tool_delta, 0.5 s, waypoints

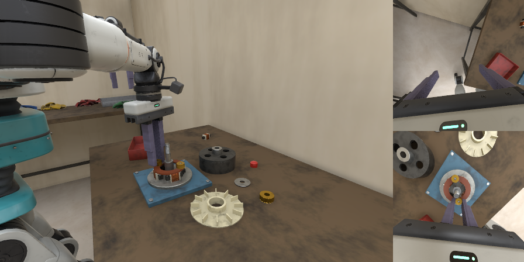R -122 230 508, 0 100 0, -55 0 -83, 20. L -351 53 968, 0 100 0, 78 0 -63, 128. Base. Camera 292, -1 29 96, 100 5 0

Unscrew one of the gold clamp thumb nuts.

R502503500500500377510 L500500499500500500500 B500500500
